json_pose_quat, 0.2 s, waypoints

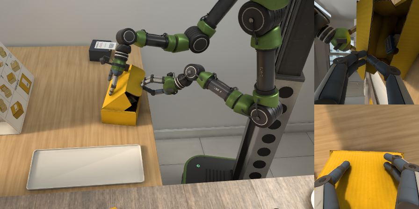R 635 89 133, 30 1 -95, 16 -99 4, 80, tips 0 -49 146, 12 48 147, -12 48 147. L 483 97 158, 99 5 -10, -10 -1 -99, 0, tips 0 9 146, 12 -8 146, -12 -8 147. Base. Camera 325 1341 1096, 6 -77 -64, -99 -12 5
{"right": {"position": [0.635, 0.089, 0.133], "rotation": [0.006, 0.985, 0.082, 0.150], "gripper": 0.080, "thumb": [0.000, -0.049, 0.146], "index": [0.012, 0.048, 0.147], "middle": [-0.012, 0.048, 0.147]}, "left": {"position": [0.483, 0.097, 0.158], "rotation": [0.483, -0.540, 0.511, -0.463], "gripper": 0.000, "thumb": [0.000, 0.009, 0.146], "index": [0.012, -0.008, 0.146], "middle": [-0.012, -0.008, 0.147]}, "base": [0.000, 0.000, 0.000]}

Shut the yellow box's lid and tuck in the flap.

{"right": {"position": [0.631, 0.089, 0.130], "rotation": [0.007, 0.986, 0.077, 0.150], "thumb": [0.000, -0.049, 0.145], "index": [0.012, 0.048, 0.146], "middle": [-0.012, 0.049, 0.146]}, "left": {"position": [0.488, 0.098, 0.133], "rotation": [0.455, -0.564, 0.534, -0.436], "thumb": [0.000, 0.000, 0.142], "index": [0.012, -0.002, 0.144], "middle": [-0.012, 0.000, 0.144]}, "base": [0.000, 0.000, -0.001]}
